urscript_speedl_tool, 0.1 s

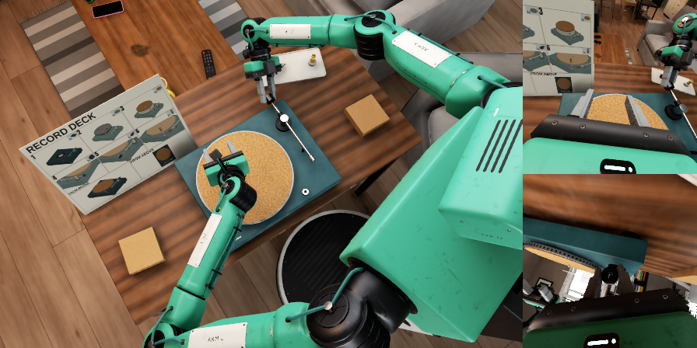R 26 1137 606, 19 59 -79, 77 42 49, 29. L -118 1047 395, -32 55 78, 93 0 38, 60. Base. Camera 1247, 0 96 29, 100 0 0

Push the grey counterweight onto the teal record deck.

speedl(in_tool([-0.014, 0.002, 0.010, 0.00, 0.00, 0.00]), a=5) # right
rq_move(210) # right
speedl(in_tool([0.000, 0.000, 0.000, 0.00, 0.00, 0.00]), a=5) # left
rq_move(117) # left
set_base([0.000, 0.000, 0.00])
